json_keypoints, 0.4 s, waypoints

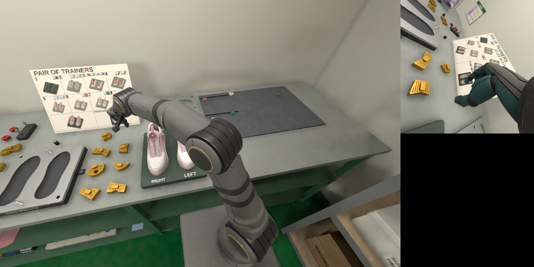R 524 370 958, 23 2 -97, 64 75 17, 23, tips 13 14 105, 13 64 106, 5 37 63. Base. Head -12 48. Camera 17 143 1390, 65 -14 -74, -21 -98 0
{"arm": {"points": [496.2, 367.4, 1075.0, 509.7, 353.8, 954.6, 537.3, 386.5, 961.8], "thumb": [12.7, 14.4, 104.8], "index": [13.1, 64.0, 105.6], "middle": [5.4, 36.8, 62.7]}, "base": [0.0, 0.0, 0.000], "head": [-0.209, 0.839]}

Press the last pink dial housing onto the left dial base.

{"arm": {"points": [581.4, 288.3, 1056.1, 584.0, 299.6, 934.6, 625.5, 312.3, 944.9], "thumb": [12.8, 13.0, 104.8], "middle": [5.4, 36.8, 62.9]}, "base": [0.0, 0.2, 0.000]}
